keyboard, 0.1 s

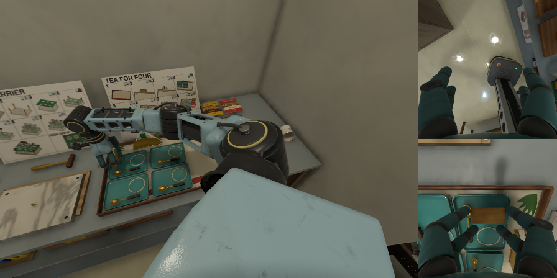R -396 544 364, 0 100 0, -29 0 96, 58, tips 19 -36 131, 19 38 131, -19 23 130, -19 -24 130. L -400 367 -265, 0 100 0, 18 0 98, 112, tips 19 66 131, 19 -66 131, -19 -66 131, -19 66 131. Base. Head -67 49. Camera 1398, 0 75 66, 100 0 0

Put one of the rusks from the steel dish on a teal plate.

R> d1 f7 x15
